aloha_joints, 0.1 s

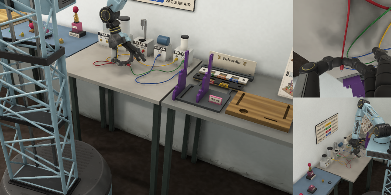R joints 57 71 25 132 55 -53 -61, 358 -288 59, -10 -37 -92, 81 -57 14, 0, tips 0 -12 157, 30 94 176, 0 8 162, -30 94 176. Torso joints 728. Camera -1152 -865 830, 82 25 -52, 31 -95 3
[0.994, 1.240, 0.428, 2.303, 0.964, -0.926, -1.069, 0.00, 0.000, -0.012, 0.157, 0.030, 0.094, 0.176, 0.000, 0.008, 0.162, -0.030, 0.094, 0.176, 0.728]

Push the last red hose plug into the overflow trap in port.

[0.982, 1.230, 0.435, 2.317, 0.962, -0.932, -1.078, 0.00, 0.000, -0.005, 0.153, 0.030, 0.094, 0.177, 0.000, -0.007, 0.152, -0.030, 0.095, 0.176, 0.728]
